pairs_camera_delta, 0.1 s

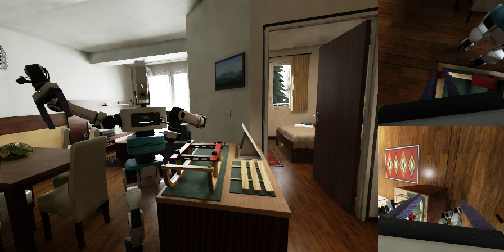R -605 -24 811, 44 90 1, -84 41 34, 128. L -126 182 922, -26 96 12, -3 -14 99, 24. Base. Camera 504, -5 -99 -14

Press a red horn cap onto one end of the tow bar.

L: position x=+0 y=+2 z=+1 rotation rx=+0.1 ry=+0.0 rz=-0.1 grip=-24
